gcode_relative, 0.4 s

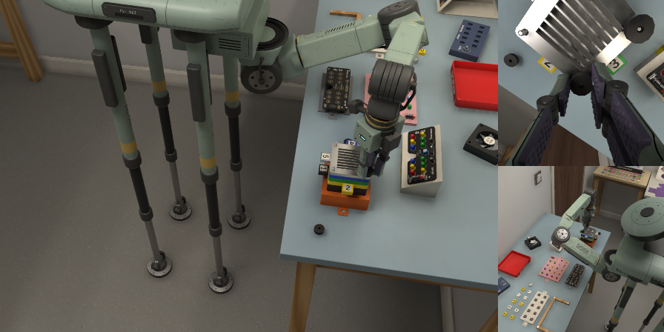R 527 -302 134, 0 0 -100, 69 72 0, 22. Base. Camera 443 -1081 1025, -15 63 -77, 98 22 0

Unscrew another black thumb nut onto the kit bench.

G91 G1 X0.3 Y-0.2 Z-0.3 A-0.1 B0.0 C51.1 S16.3
